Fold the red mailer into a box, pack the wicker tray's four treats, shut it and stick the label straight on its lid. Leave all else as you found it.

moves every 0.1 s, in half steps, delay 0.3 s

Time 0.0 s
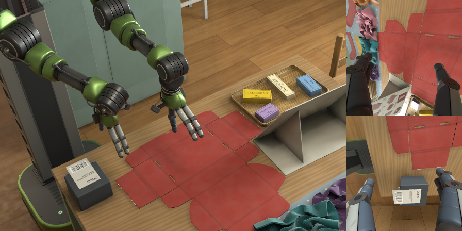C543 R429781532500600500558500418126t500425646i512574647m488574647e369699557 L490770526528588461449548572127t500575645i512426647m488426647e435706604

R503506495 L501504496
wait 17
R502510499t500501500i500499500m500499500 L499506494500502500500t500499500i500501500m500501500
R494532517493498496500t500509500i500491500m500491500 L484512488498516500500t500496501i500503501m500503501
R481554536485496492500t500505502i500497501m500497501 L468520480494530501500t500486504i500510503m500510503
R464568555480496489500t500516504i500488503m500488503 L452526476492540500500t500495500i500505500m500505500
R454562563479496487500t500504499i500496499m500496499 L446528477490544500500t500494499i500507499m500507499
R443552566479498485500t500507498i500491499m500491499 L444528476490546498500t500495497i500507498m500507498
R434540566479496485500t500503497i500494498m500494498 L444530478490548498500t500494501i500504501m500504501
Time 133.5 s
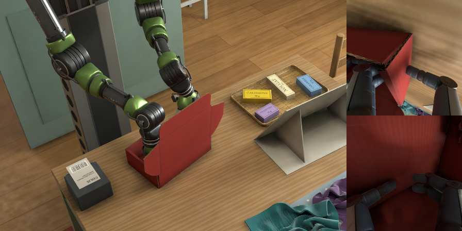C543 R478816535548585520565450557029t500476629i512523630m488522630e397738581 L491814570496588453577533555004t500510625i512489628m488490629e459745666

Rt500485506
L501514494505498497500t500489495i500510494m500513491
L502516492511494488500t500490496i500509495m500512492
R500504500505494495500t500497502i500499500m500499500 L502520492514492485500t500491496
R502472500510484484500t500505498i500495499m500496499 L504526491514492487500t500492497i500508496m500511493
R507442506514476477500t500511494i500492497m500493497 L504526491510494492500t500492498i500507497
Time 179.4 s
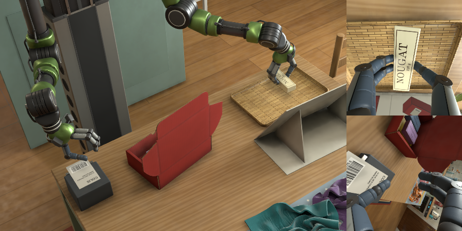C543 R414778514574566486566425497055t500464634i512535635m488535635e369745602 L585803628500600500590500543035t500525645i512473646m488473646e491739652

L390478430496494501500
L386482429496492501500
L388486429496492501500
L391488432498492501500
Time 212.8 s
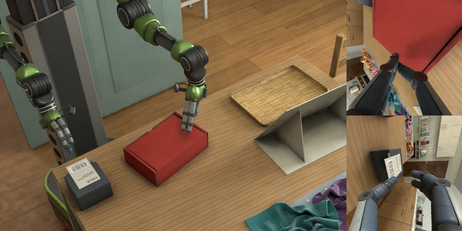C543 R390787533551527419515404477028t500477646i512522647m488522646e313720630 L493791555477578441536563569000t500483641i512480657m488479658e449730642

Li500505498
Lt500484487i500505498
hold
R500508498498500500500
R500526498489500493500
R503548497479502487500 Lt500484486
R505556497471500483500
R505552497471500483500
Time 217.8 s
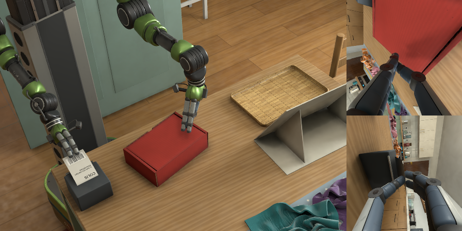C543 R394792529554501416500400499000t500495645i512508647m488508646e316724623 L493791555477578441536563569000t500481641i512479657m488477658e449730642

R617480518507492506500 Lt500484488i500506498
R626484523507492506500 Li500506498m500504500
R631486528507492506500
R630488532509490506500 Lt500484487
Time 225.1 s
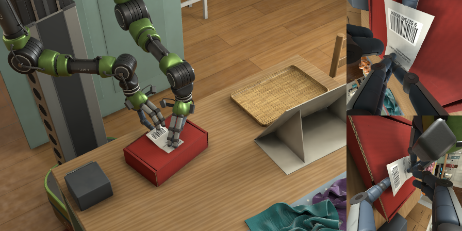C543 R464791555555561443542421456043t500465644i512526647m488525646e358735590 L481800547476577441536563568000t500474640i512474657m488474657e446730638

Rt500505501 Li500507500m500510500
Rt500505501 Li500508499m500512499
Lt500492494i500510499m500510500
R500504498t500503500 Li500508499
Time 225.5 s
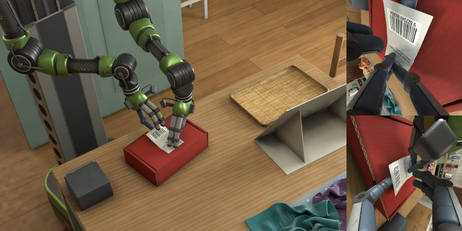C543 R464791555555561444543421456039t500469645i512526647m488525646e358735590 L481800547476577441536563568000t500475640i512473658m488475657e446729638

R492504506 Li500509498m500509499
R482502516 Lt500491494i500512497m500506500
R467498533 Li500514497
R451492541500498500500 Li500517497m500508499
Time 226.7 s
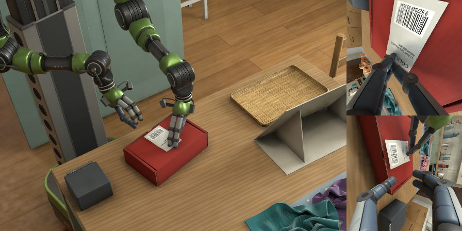C543 R443784555562552442538415464034t500474646i512526647m488525646e333734595 L481800547476577441536563568000t500475641i512476657m488475657e446729638

Li500530493m500508500
Li500531492m500510499
Lt500490493i500532491m500508500
Lt500490492i500532491m500507500
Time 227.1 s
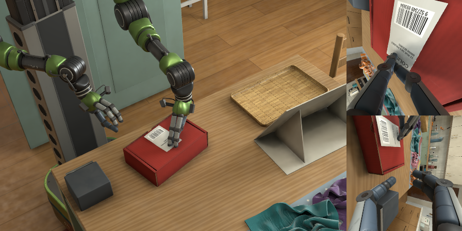C543 R430778547570541441531409473035t500474646i512526647m488525646e319730603 L481800547476577441536564568000t500477641i512477658m488477657e447729638

Li500537488
L504514499i500540487m500506499
L507514496t500490491i500541486m500508499
L513514491
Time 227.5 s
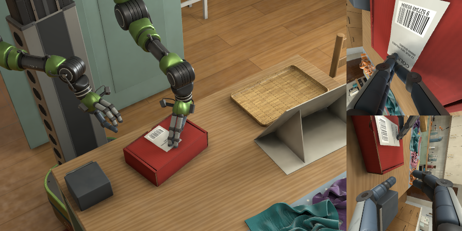C543 R430779547569541441531409474035t500474646i512526647m488525646e319730603 L481800546476577441536564568000t500478641i512478657m488476658e447729638

L517514488t500489490m500509499
R503504497 L520514486i500540487
L517516490t500488489i500539487
Li500526494
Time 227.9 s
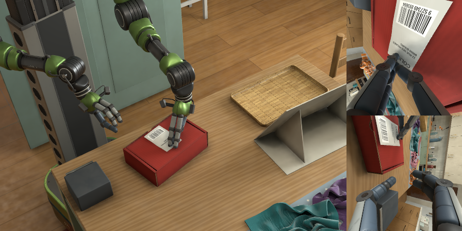C543 R430779547569541441531409474035t500474646i512526647m488525646e319730603 L481799546476577441536564568000t500479641i512481657m488476658e447729637

Li500527493
Lt500486489
L506516493i500529492
Li500530491
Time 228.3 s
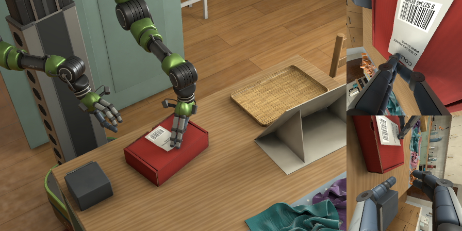C543 R430779547569541441531409474035t500474646i512526647m488525646e319730603 L483799545475577441536564568000t500481641i512483657m488478658e449728635

L497512497502490499500t500485489i500531490
L479504503502474500500t500485490i500531489
L465500508501460502500i500531488
L454502511501454504500i500526490
L454508513499452504500t500486489i500505499
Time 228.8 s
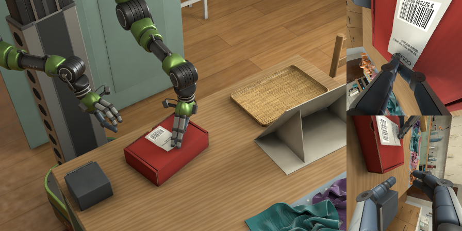C543 R430779547569541441531409474035t500474646i512526647m488525646e319730603 L483799545476577441536564568000t500482642i512483657m488479658e448728635

L456518510499452504500i500503500
L458520512499452504500t500486489i500502501
L454518520501454504500t500487489i500502500
L444516534501456504500
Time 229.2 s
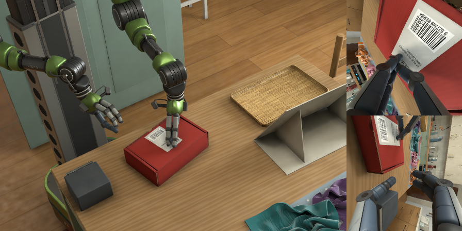C543 R430779546569541441531409474035t500474646i512526647m488525646e318730603 L477799546489576436517564575000t500480642i512487655m488478658e442731642

L440512545503458505500i500507499
L436512552503462503500t500487490
L437510555503464503500
L450510554502470500500t500487491
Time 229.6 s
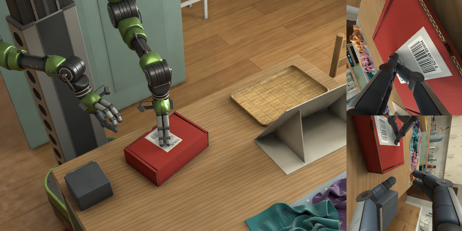C543 R430779547569541441531409474035t500474646i512526647m488525646e318730603 L469800549506576435495565576000t500480641i512478658m488477658e437734649

L475510552501480502500i500508498m500508498
L503510546501488502500i500508498m500508498
L529508540t500487491i500508497m500508498
L544508523m500508497
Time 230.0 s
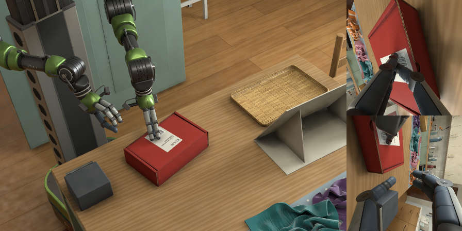C543 R430779547569541441531409474035t500474646i512526647m488525646e318730603 L459800558519576438478565573000t500480641i512478658m488477658e431735659

L549506500504500501500t500487492
L552506474t500489492i500503499
L554504456506500501500i500506499m500508499
L557504444t500491492i500504500
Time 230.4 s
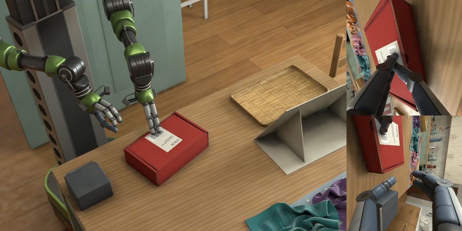C543 R430779546569541441531409474035t500474646i512526647m488525646e318730603 L460800564522576439474565572000t500478640i512478658m488477658e430735665

L558504440m500508500
L554494449t500491491
L543480467499498498500i500505500
L541460500495500497500m500509499
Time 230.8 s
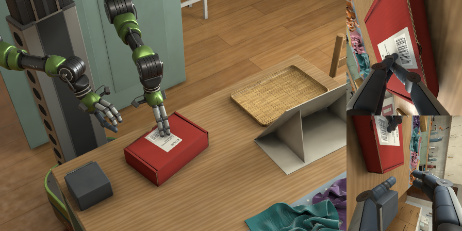C543 R430779547569541441531409474035t500474646i512526647m488525646e319730603 L470800559521578440474563573000t500475640i512478656m488477656e433735657

L548442539489500495500t500490490i500504501m500508499
L548446557488500497500t500489491i500503500
L533466543i500503500m500507498
Li500502500
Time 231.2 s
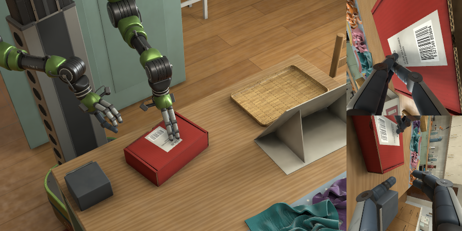C543 R430779546569541441531409474035t500474646i512526647m488525646e318730603 L477797553522577440474564572000t500477640i512479657m488478657e437734651

Li500502499m500507498
Lt500489492m500510498
Lm500506500
R498498500t500496500i500504500m500504500 L503502505499500498500i500503498
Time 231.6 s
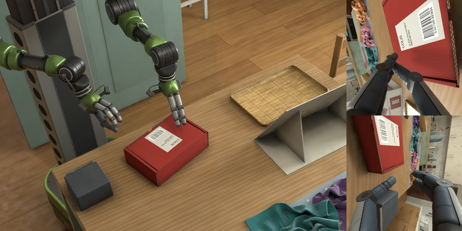C543 R430779547569541441531409474035t500474646i512526647m488525646e318730603 L483789561522574436475568569000t500477640i512478657m488479657e435735657

R481476504t500490500i500510500m500510500 L506486534497498497500i500504498
R461450507t500496500i500503500m500504500 L510468568493496496500i500504499m500509499
R447432508t500491500i500509500m500509500 L512456594492496498500i500504500m500508499
R444428509t500486500i500514500m500514500 L514450604490496498500t500491493i500504500
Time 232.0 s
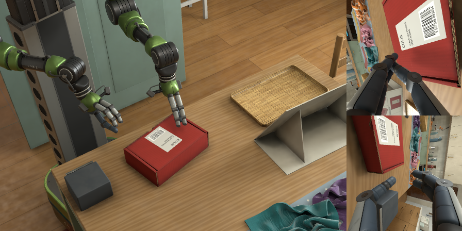C543 R430779546569541441531409474036t500473646i512526647m488526646e318730603 L483789561523573436475568569000t500476639i512478657m488477657e434735658

R460448505 L516450605491496496500m500508498
L516450603491494496500t500491493i500504500
L516452603491494496500m500508498
L516454596491496496500i500504501m500511498
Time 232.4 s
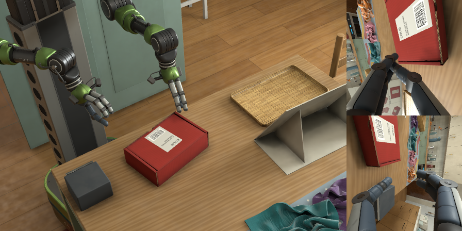C543 R422769548569541441531409473057t500462646i512536647m488536647e311727607 L485782575525570433475571566000t500476639i512478656m488477657e428735669

L511468566i500505500m500507499
R500504498 L504484534i500504500
Li500504499m500507500
L502504499500498500500m500507500
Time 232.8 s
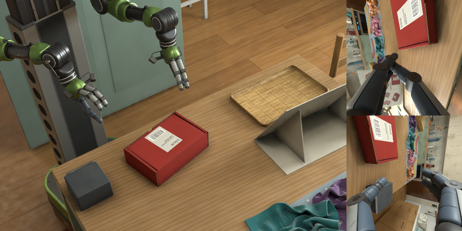C543 R420765548569541441531409474074t500454646i512545647m488545646e309725608 L487773592529566430475576561000t500476640i512477657m488478656e417734679

Li500504498
hold
Lt500491494i500504499m500508499
Li500504500
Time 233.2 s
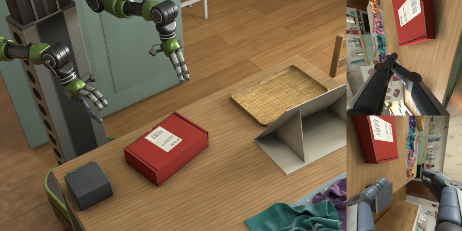C543 R419765548569541441531409474075t500454646i512545647m488545646e309725608 L488770597530564429475577559000t500476640i512477657m488477657e414733681

Lm500508498
L502502500
Lt500492494i500505500
Lm500510498
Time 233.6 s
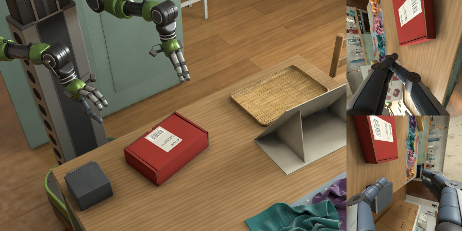C543 R420765548569541441531409474075t500454646i512545647m488545646e309725608 L488771597530564430475577559000t500475640i512478656m488477657e414733681

Li500506500m500508499
Li500504500
hold
Li500505499m500508500
Li500505499m500511499
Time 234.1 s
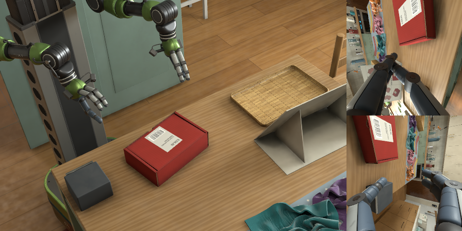C543 R420765548569541441531409474075t500454646i512545647m488545646e309725608 L488770597530564430475577559000t500475640i512476658m488477657e414733681

Lm500508500
Li500504499
Li500504499
Li500505499m500507499
Lt500492495m500506499
Li500505500m500507498
Lt500492495i500506500m500509498
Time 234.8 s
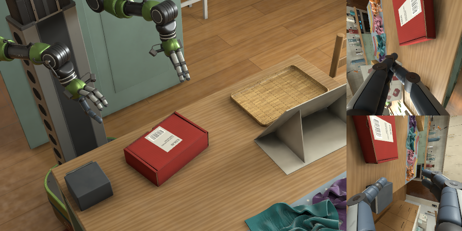C543 R420765548569541441531409474075t500454646i512545647m488545646e309725608 L488770597530564430475577559000t500475640i512477657m488475658e414733681

Li500505501
Lt500493494i500505500m500511498
hold
Lt500491493i500505500m500508500
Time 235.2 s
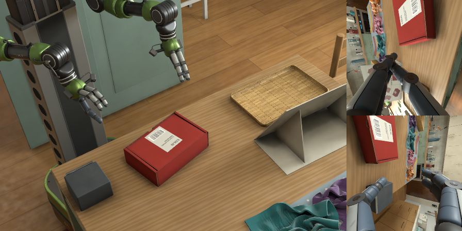C543 R420765548569541441531409474075t500454646i512545647m488545646e309725608 L488770597530564430475577559000t500474640i512476657m488477657e414733681

Lt500492495i500505499m500511499
Lm500508500
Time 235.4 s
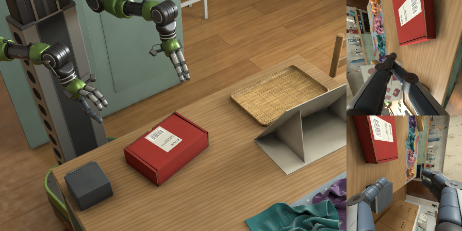C543 R420765548569541441531409474075t500454646i512545647m488545646e309725608 L488770597530564430475577559000t500475640i512475658m488477657e414733681

hold
Lt500492493i500505499
Lt500493494
Li500505500m500508500
Lt500492495i500506500
Lt500492495i500505500m500506499
Lt500490493m500505499
Lt500491494i500504500m500506498
Lt500492495m500507498
hold
Lm500509498
Lt500495497i500508499m500509498
Lm500509499
hold
Li500506499m500508500
Li500506498m500512499
done
